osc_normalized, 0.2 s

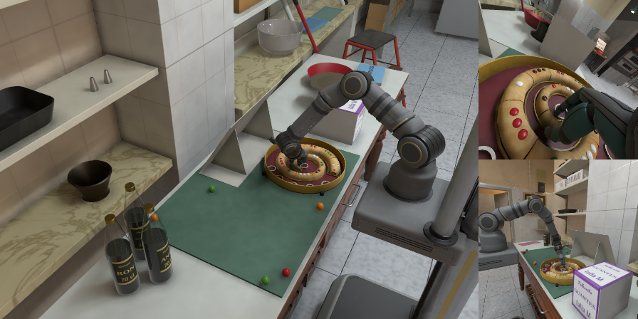R 477 -115 31, 19 -10 -98, -47 -88 0, 14, tips 12 21 104, 13 58 105, 6 37 58. Base. Camera 39 1113 1045, 39 -69 -61, -87 -49 0

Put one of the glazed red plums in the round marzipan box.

[0.000, 0.000, 0.041, 0.000, 0.000, 0.000, 0.66, 0.000, 0.000, 0.000, 0.000, 0.000, 0.000, 0.000, 0.000, 0.000, 0.000, 0.000, 0.000]
